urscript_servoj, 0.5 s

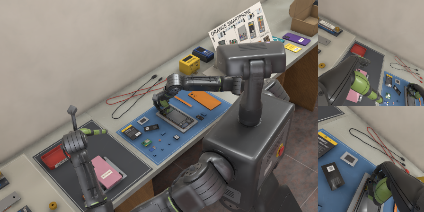R joints 48 40 -52 98 37 -83 55, 539 -219 12, -12 4 -99, 97 -19 -13, 4, tips 18 33 107, 19 58 108, 7 44 65, -10 41 58, -22 41 52. L joints 47 41 -17 103 69 -86 78, 541 192 229, 3 -83 -56, -88 -29 38, 96, tips 15 12 123, 21 -106 124, 4 -106 125, -13 -107 122, -28 -104 102. Torso joints 435. Base. Camera -269 730 1148, 49 -57 -66, -80 -60 -8
servoj([0.8430, 0.6999, -0.9010, 1.7090, 0.6398, -1.4519, 0.9542]) # right
rq_move(245) # right
set_thumb([0.018, 0.033, 0.107]) # right
set_index([0.019, 0.058, 0.108]) # right
set_middle([0.007, 0.044, 0.065]) # right
set_ring([-0.010, 0.041, 0.058]) # right
set_little([-0.022, 0.041, 0.052]) # right
servoj([0.8178, 0.7166, -0.2911, 1.8036, 1.1964, -1.4954, 1.3699]) # left
rq_move(0) # left
set_thumb([0.015, 0.012, 0.123]) # left
set_index([0.021, -0.106, 0.124]) # left
set_middle([0.004, -0.106, 0.125]) # left
set_ring([-0.013, -0.107, 0.122]) # left
set_little([-0.028, -0.104, 0.102]) # left
set_torso([0.435])
set_base([0.000, 0.000, 0.0000])

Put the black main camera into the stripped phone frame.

servoj([0.8402, 0.6995, -0.9021, 1.7058, 0.6380, -1.4476, 0.9533]) # right
rq_move(226) # right
set_thumb([0.018, 0.028, 0.107]) # right
set_index([0.019, 0.064, 0.108]) # right
set_ring([-0.010, 0.042, 0.058]) # right
set_little([-0.021, 0.041, 0.052]) # right
servoj([0.8185, 0.7160, -0.2916, 1.8025, 1.1962, -1.4956, 1.3698]) # left
